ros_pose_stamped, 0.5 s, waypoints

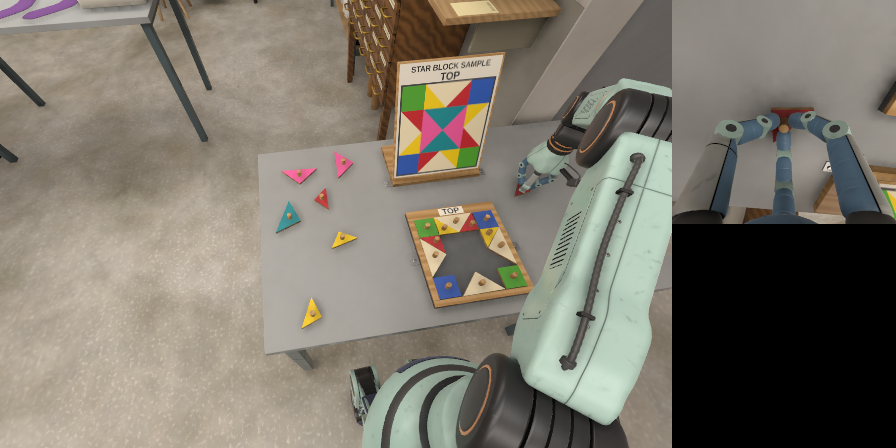R 488 -420 25, -1 -1 -100, 34 94 -1, 13, tips 0 -14 146, 13 7 146, -12 7 147. Base. Head -8 60. Camera 38 201 722, 49 -7 -87, -14 -99 0
pose: {position: {x: 0.4882, y: -0.4196, z: 0.0250}, orientation: {x: -0.171, y: -0.985, z: 0.004, w: 0.004}}
gripper: {position: 0.0127}
thumb: {thumb_x: 0.0000, thumb_y: -0.0143, thumb_z: 0.1463}
index: {index_x: 0.0125, index_y: 0.0074, index_z: 0.1464}
middle: {middle_x: -0.0124, middle_y: 0.0069, middle_z: 0.1468}
base: {forward: 0.0000, left: 0.0000, turn_left: 0.000}
head: {pan: -0.141, tilt: 1.048}

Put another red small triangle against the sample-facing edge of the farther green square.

pose: {position: {x: 0.4882, y: -0.4197, z: 0.0388}, orientation: {x: -0.171, y: -0.985, z: 0.004, w: 0.003}}
gripper: {position: 0.0000}
thumb: {thumb_x: 0.0000, thumb_y: -0.0048, thumb_z: 0.1420}
index: {index_x: 0.0004, index_y: -0.0002, index_z: 0.1402}
middle: {middle_x: 0.0004, middle_y: -0.0007, middle_z: 0.1397}
base: {forward: -0.0001, left: 0.0006, turn_left: 0.000}
